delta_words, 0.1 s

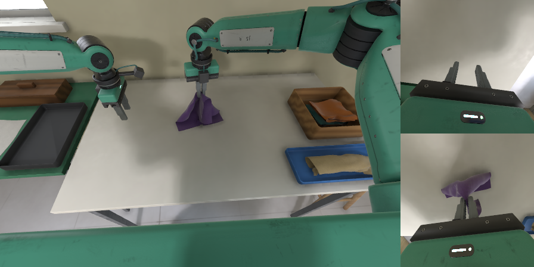R 4 422 511, 0 100 -1, 98 1 21, 7. L -267 428 418, 0 100 1, 6 1 -100, 41. Head -3 53. Camera 573, 0 80 60, 100 0 0

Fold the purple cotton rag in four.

R right 0 tipaway 0 close 3 L right 0
